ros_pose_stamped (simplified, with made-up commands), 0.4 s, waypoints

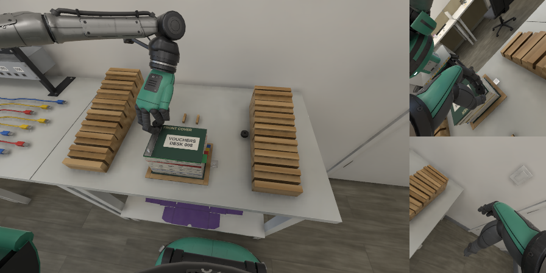R 404 -404 258, 1 1 -100, 100 0 1, 96, tips 15 -12 123, 21 106 124, 4 106 125, -13 107 122, -28 104 102. L 424 187 126, 0 1 -100, 97 -26 0, 27, tips 17 -26 124, 24 -68 126, 6 -68 125, -10 -43 56, -22 -42 51. Base. Head 8 45. Camera 144 11 464, 59 10 -80, 14 -99 -2
right_pose: {position: {x: 0.4042, y: -0.4039, z: 0.2578}, orientation: {x: -0.705, y: -0.709, z: -0.008, w: 0.001}}
right_gripper: {position: 0.0960}
right_thumb: {thumb_x: 0.0150, thumb_y: -0.0120, thumb_z: 0.1231}
right_index: {index_x: 0.0211, index_y: 0.1056, index_z: 0.1242}
right_middle: {middle_x: 0.0040, middle_y: 0.1063, middle_z: 0.1253}
right_ring: {ring_x: -0.0125, ring_y: 0.1067, ring_z: 0.1216}
right_little: {little_x: -0.0281, little_y: 0.1044, little_z: 0.1022}
left_pose: {position: {x: 0.4243, y: 0.1867, z: 0.1256}, orientation: {x: -0.793, y: -0.609, z: -0.003, w: 0.005}}
left_gripper: {position: 0.0268}
left_thumb: {thumb_x: 0.0170, thumb_y: -0.0261, thumb_z: 0.1245}
left_index: {index_x: 0.0242, index_y: -0.0682, index_z: 0.1256}
left_middle: {middle_x: 0.0059, middle_y: -0.0677, middle_z: 0.1252}
left_ring: {ring_x: -0.0102, ring_y: -0.0431, ring_z: 0.0558}
left_little: {little_x: -0.0220, little_y: -0.0420, little_z: 0.0507}
base: {forward: 0.0000, left: 0.0000, turn_left: 0.000}
head: {pan: 0.139, tilt: 0.785}

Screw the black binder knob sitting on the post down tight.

right_pose: {position: {x: 0.4040, y: -0.4039, z: 0.2579}, orientation: {x: -0.705, y: -0.709, z: -0.008, w: 0.001}}
right_thumb: {thumb_x: 0.0149, thumb_y: -0.0120, thumb_z: 0.1231}
left_pose: {position: {x: 0.4234, y: 0.1879, z: 0.1257}, orientation: {x: -0.467, y: -0.884, z: -0.006, w: 0.006}}
left_gripper: {position: 0.0277}
left_thumb: {thumb_x: 0.0148, thumb_y: -0.0257, thumb_z: 0.1244}
left_index: {index_x: 0.0242, index_y: -0.0677, index_z: 0.1255}
left_middle: {middle_x: 0.0059, middle_y: -0.0681, middle_z: 0.1252}
left_ring: {ring_x: -0.0101, ring_y: -0.0408, ring_z: 0.0635}
left_little: {little_x: -0.0212, little_y: -0.0393, little_z: 0.0572}
base: {forward: 0.0001, left: 0.0002, turn_left: 0.000}
head: {pan: 0.140, tilt: 0.784}
